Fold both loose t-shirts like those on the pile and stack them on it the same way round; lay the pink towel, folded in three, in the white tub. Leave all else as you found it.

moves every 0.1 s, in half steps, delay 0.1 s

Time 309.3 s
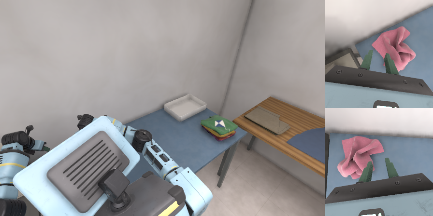C535 R380691436464588531561497579036e474663407 L332688411500587549600500499034e361663316

R477550534497526515500 L477550530504474503500
R478554536497526515500 L476550528505474502500
R482550534496524513500 L479548524504478500500
R488530520497514508500 L488530515503486501500
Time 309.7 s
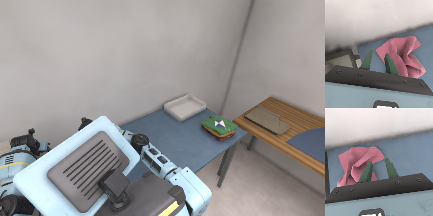C535 R375702443461585535575507566036e470669404 L327699417491586550598500518034e364667322

hold
R500498500 L499500498500500500500
hold
hold
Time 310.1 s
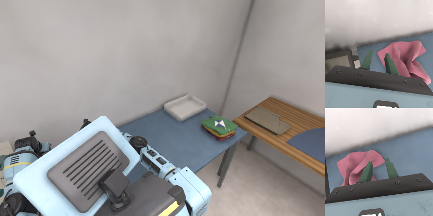C535 R374705446461584537579510561036e468671403 L325702419488586550597500524034e366669324

L501498502
R500500500
R497508504500504500500 L502510504502500499503
R494524510503510501500 L504532512506500499500
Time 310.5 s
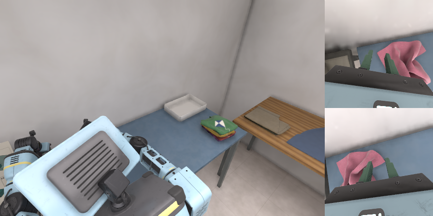C535 R374705446461584537579510561036e468671403 L326702419488586550597500524034e367668324

R491536514504514500500 L503548514508500498500
R494536514504516500500 L501548515510500497500
R495532512503516501500 L502540512510500497500
R497530508503516501500 L502536508508500498500
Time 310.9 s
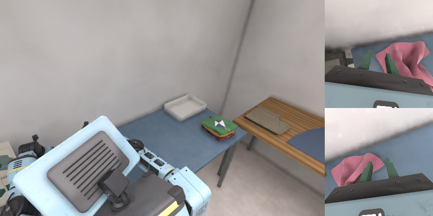C535 R372713449465583543585509552036e464673399 L326712422489583555597497524037e366674323

R497528504503512501500 L500532504505500497500
R498526501 L500530500504500498500
R501524502502502499500 L503522501
R500522500 L500520500
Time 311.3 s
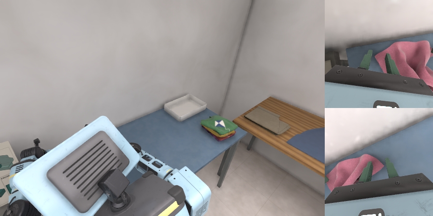C535 R372718450468583546588509546036e461675395 L326718423490581558597495524037e365679322

R499516498 L500514500
hold
hold
hold
R497504499 L503504501
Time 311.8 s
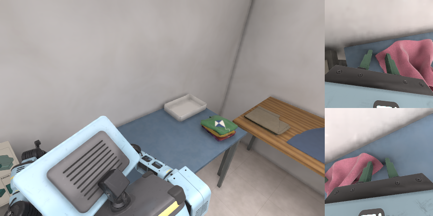C535 R372721449468582546588508546036e461676394 L326721423490581558597495523037e365681322

R495506498500500500495 L505506502500500500494e494500497
R494504497 L508504503
R494504497500500500494 L507504501500500500490
R491504496 L505504502
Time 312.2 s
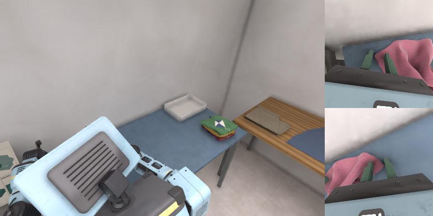C535 R371721449468582547588509546031e460677393 L327721423490580559597495524031e364681321

R494504497500500500492 L505504502497500499493
R494504497 L508504503
R497506499499500498494 L507504501500500500494
L507506501
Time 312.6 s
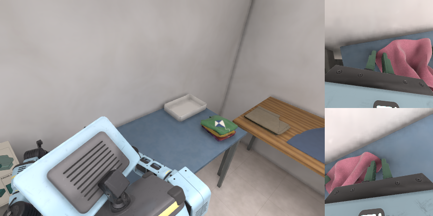C535 R369721448467582547588509546017e458676390 L329721424490581558597495524018e364681321

R500506500499500498494 L503506501500500500494
R500506500498500501494 L505504502497500499494
R500506500 L503506501
hold
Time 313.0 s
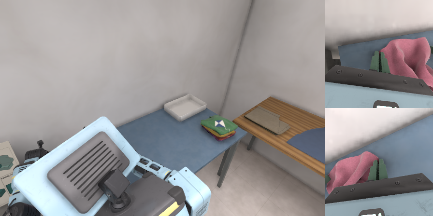C535 R369721448467582547588509546004e456675389 L330721424490580559597495524004e364682320

hold
L501506502500500500500
hold
hold
R504494500497496499500 L502494495499504498500
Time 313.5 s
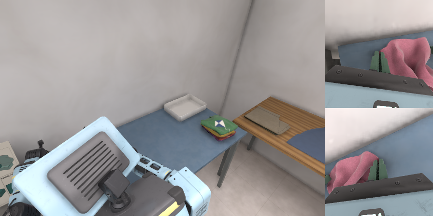C535 R369721448467582546588509546004e457676389 L330721424490580559597495524004e364682320

R509482500496490500500 L502480490498508496500
R513474500496488502500e540492556 L501472488499510498500
R512470498496488502500 L503468489499510498500
R512470498496488500500 L502470487499508498500
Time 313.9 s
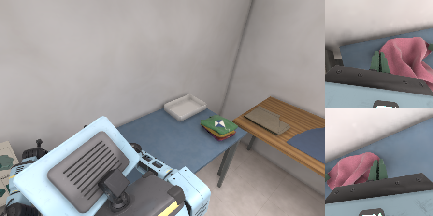C535 R371718448464583543585510551003e463675397 L330717423494581559598494519004e362680319

R511470499494488501500 L502470487498508496500
R512470501496488502500 L502472487498510496500
R511472499496490502500 L501472488499510498500
R506482499496494502500 L501482493
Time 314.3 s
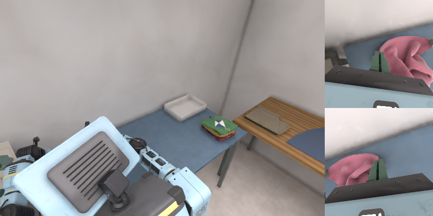C535 R373711448460584537580513558003e468673403 L331711420499581558599492512003e361678317

R502494499
hold
hold
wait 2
R505484497505490497500 L504484495500504504500
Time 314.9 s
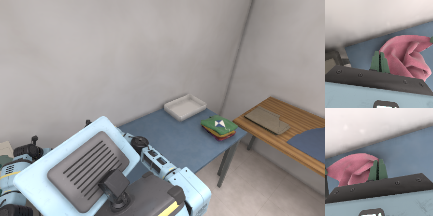C535 R374709447458584535579514560003e470672405 L331708419501581558599492510003e360677317

R510466497509480495500 L509468491501506511500
R514456497511476494500 L511458490502508512500
R513458495511476494500 L512460489502508512500
R514462497511478494500 L512460489502508512500
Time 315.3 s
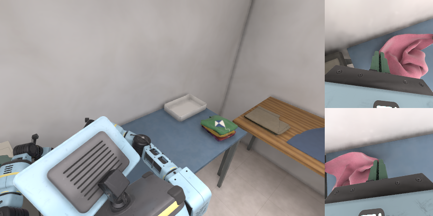C535 R376703447456583534571509569003e473670407 L333703417498581559600498506003e358675314

R514460497509478495500 L512460489502508512500e486482482
R516458496509478495500 L513460491502508512500e488478481
R517458493511476494500 L515460490500508513500
R517460493511476494500 L517460489500508513500
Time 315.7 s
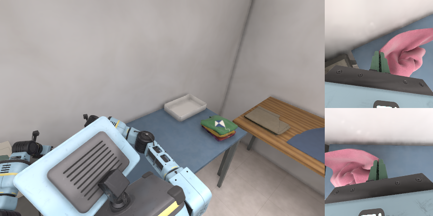C535 R379694446454582533559500581003e478667411 L335694415494580560600507501003e355672310

R518460495509478495500 L514460488502508512500
R518460495508478494500 L514460488502508512500
R519458493511478494500e523474510 L517458489501508511500
R519458493512478496500 L516458487501510511500
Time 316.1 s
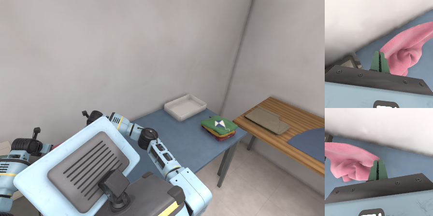C535 R383685445451582531544492589003e482664413 L339685413489578561598517495003e354668307

R521460493513478495500 L518460486500512513500
R521460493514480497500 L519460488500514513500
R520458492514480497500 L520458487501514511500
R523458492514480497500 L520458487501514511500
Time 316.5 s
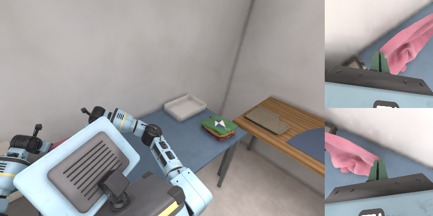C535 R387676443449580532529481594003e488659416 L342676410487577563595527487003e353665304

R524458490514480497500 L522458486499514512500
R526460489512480496500 L523458488499514512500
R527458491512480496500 L525460487501514511500
R527458491514478497500 L524458485502514512500
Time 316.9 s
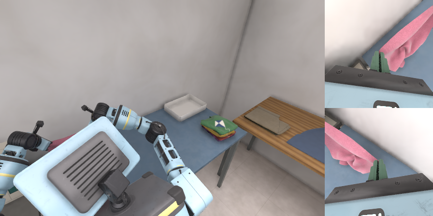C535 R392667441445578532514471595003e493656418 L347667407488576564591535477003e352661303

R526460489514480497500e517494507 L524458485500514513500e500474491
R528458488514480497500e528480506 L527458486499514512500e503472492
R528458488514480497500e531472504 L527458486501514511500
R530456489514480497500 L528458485501514511500
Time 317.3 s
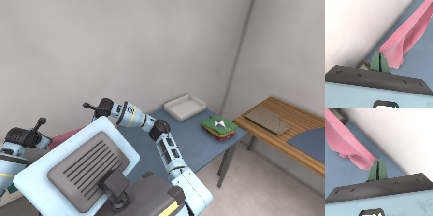C535 R398658438442575531499461592003e499653420 L353658404487574566584543468003e352656301

R531458486512478498500 L528456485501514511500
R531458486512478498500 L531458486499514512500
R531458486514480497500 L531458486500514513500
R531456486514480497500 L532456483502512512500
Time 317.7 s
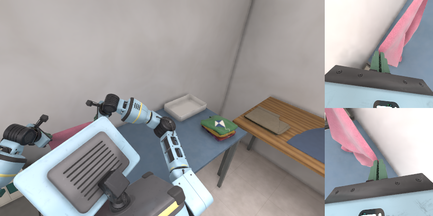C535 R405649436438573530484451586003e505649421 L359649401488573568577550460003e353652300

R531460486512482496500 L530460484501512511500
R520474492508488498500 L518474491499508507500
hold
hold
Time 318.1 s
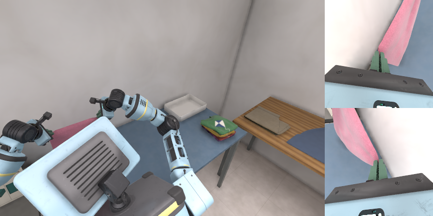C535 R411641433436571529473444578003e509646421 L365641398488571569569556454003e354648300

hold
hold
L502500499
hold
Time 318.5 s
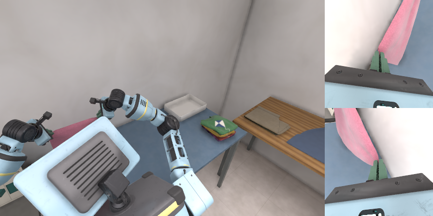C535 R411641433436571528473444578003e509646421 L365641398488571569569556454003e354648300

hold
hold
hold
hold
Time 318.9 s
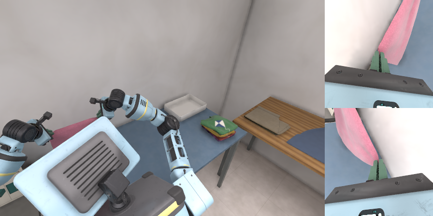C535 R411641433436571528473444578003e509646421 L365641398488571569569556454003e354648300

hold
hold
hold
hold
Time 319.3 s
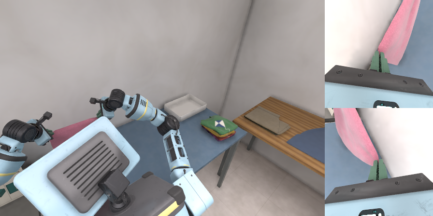C535 R411641433436571528473444578003e509646421 L365641398488571569569556454003e354648300

hold
hold
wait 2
R500498500 L500498500
R500492500e497498499 L500490500e502498504
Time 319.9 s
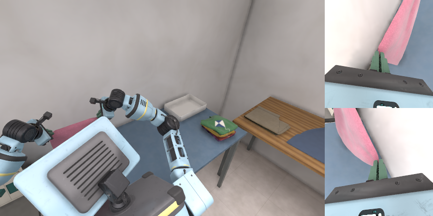C535 R411641433436571528473444578003e509646421 L365641398488571569569556454003e354648300

R502480499e490494498 L502478499e503496510
R502468499e487488498 L502468499e506488511
R502458499e487478496 L500460500e507478510
R502452499e487472493 L500452500500500500500e510472511
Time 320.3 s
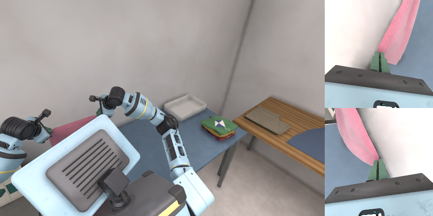C535 R411637433436571528473444578003e508645420 L365637398489571569569556454003e355646301

R500442500e484464490 L502442499e512466514
R500446500e486464491 L499446498501500502500e512464510
R500454500503500501500e492464493 L500452500e509464504
R500464500e497470495 L500464500e506470503
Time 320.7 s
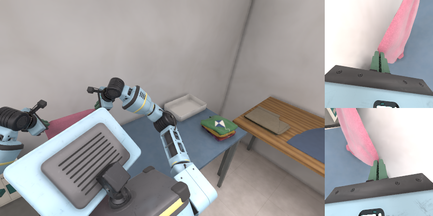C535 R411625433436571528473444578003e504637419 L365625397489571570568556454003e357639304

R500466500e495472496 L500468500e506472503
R500460500e495466494 L500460500e506466503
R502454499e496462493 L500454500e508462503
R501454497e496460493 L502454499e508460503
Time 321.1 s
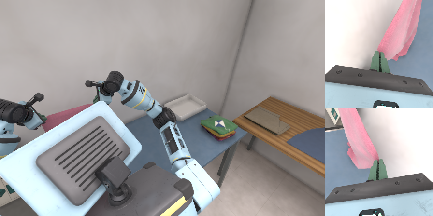C535 R411617433436571529473443578003e503630417 L365617397488571570568557454003e359632305

R501452497e495456491 L502452499e510458502
R500452500e497456490 L499452498e509456500
R500452500e497456490 L499452498e509456500
R500454500e497458490 L500452500e511458499
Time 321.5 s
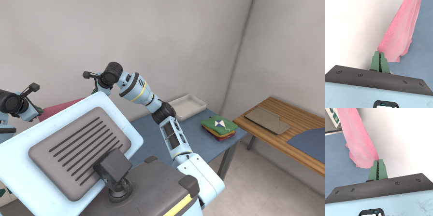C535 R412606432436571529473443578003e502621415 L365606397488571570568557454003e361622305

R502458499e497460490 L502456499e511460499
R502470499e500474491 L500472500e508474498
R500470500e500472491 L500470500e510472497
R498462501e500464487 L500462500503500501500e512464496
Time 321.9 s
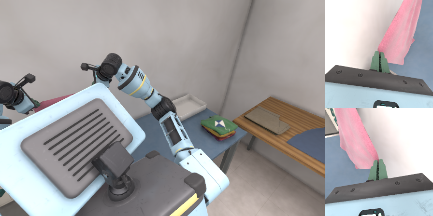C535 R412598432436571529473443578003e502613413 L365598397489571570568556454003e363614305

R500464500e499464485 L500464500e513464495
R498476501e501470484 L498476501500498500500e516468496
R497490504e500482487 L497490504497500499500e515480499
R497502506499500498500e496496493 L496502505497500499500e509496504
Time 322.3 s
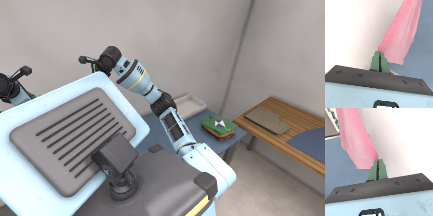C535 R411590432436571529473443578003e502606410 L365591397488570570568557454003e366607304

R498512505e493508499 L496510505
hold
R501486497501500502500
hold
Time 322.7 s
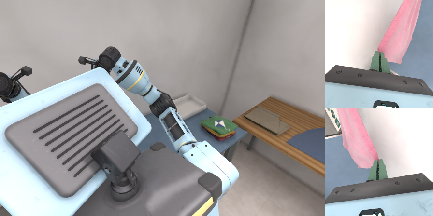C535 R411592434436572529472444578003e501606409 L364592398489571569569556454003e367607305

hold
R500498500
hold
hold
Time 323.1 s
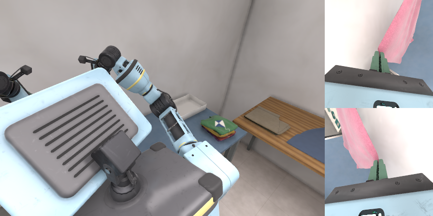C535 R411591433436571528473444578003e501606409 L365591398489571569569556454003e367607305

hold
hold
L500500500
hold
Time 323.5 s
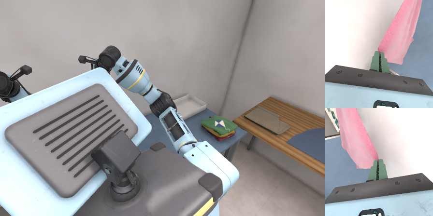C535 R411591433436571529473444578003e501606409 L365591398489571569569556454003e367607305

hold
hold
hold
hold
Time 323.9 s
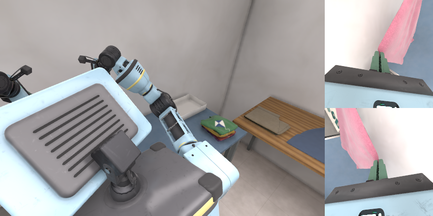C535 R411591433436571529473444578003e501606409 L365591398489571569569556454003e367607305

hold
hold
hold
hold
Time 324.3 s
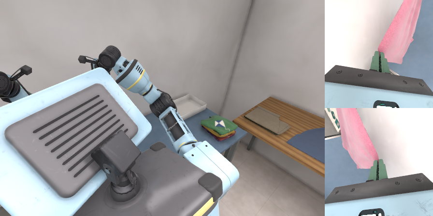C535 R411591433436571529473444578003e501606409 L365591398489571569569556454003e367607305

B500499500
B499496500
B499492500
B498488500
